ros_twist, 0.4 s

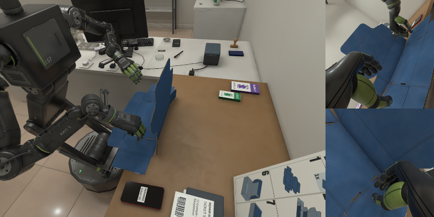R 471 -156 53, 4 -1 -100, 95 31 3, 12, tips 15 33 124, 21 60 126, 4 61 125, -12 61 122, -28 63 109. L 371 130 102, 60 -19 -78, -48 69 -54, 61, tips 15 -9 125, 21 -85 126, 4 -85 125, -12 -86 121, -27 -87 109. Base. Camera 708 -509 609, -20 67 -72, 97 24 -6

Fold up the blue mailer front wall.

right_twist: {linear: {x: 0.051, y: 0.188, z: -0.025}, angular: {x: -0.02, y: 0.00, z: 0.21}}
right_gripper: {position: 0.001}
right_thumb: {thumb_x: 0.002, thumb_y: 0.020, thumb_z: -0.007}
right_index: {index_x: 0.000, index_y: -0.013, index_z: -0.003}
right_middle: {middle_x: 0.001, middle_y: -0.006, middle_z: -0.004}
right_ring: {ring_x: 0.000, ring_y: 0.000, ring_z: 0.000}
right_little: {little_x: 0.000, little_y: 0.000, little_z: 0.000}
left_twist: {linear: {x: -0.089, y: -0.095, z: -0.081}, angular: {x: -0.04, y: -0.41, z: -0.24}}
left_gripper: {position: 0.056}
left_thumb: {thumb_x: 0.000, thumb_y: -0.003, thumb_z: 0.000}
left_index: {index_x: 0.000, index_y: -0.003, index_z: 0.000}
left_middle: {middle_x: -0.002, middle_y: -0.001, middle_z: 0.000}
left_ring: {ring_x: 0.000, ring_y: 0.000, ring_z: 0.000}
left_little: {little_x: 0.000, little_y: 0.003, little_z: 0.001}
cmd_vel: {linear: {x: 0.000, y: 0.000}, angular: {z: 0.000}}
